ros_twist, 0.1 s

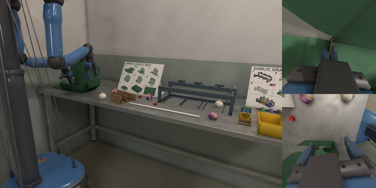R 387 -192 152, 15 0 -99, -98 -15 -15, 91. L 494 161 41, 48 2 -88, 4 -100 0, 6. Base. Camera -747 -1230 435, 85 45 -27, 47 -88 1

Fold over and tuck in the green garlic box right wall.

right_twist: {linear: {x: -0.019, y: 0.006, z: -0.162}, angular: {x: 0.00, y: -0.22, z: -0.21}}
right_gripper: {position: 0.091}
left_twist: {linear: {x: 0.000, y: 0.000, z: 0.000}, angular: {x: 0.00, y: 0.00, z: 0.00}}
left_gripper: {position: 0.000}
cmd_vel: {linear: {x: 0.000, y: 0.000}, angular: {z: 0.00}}
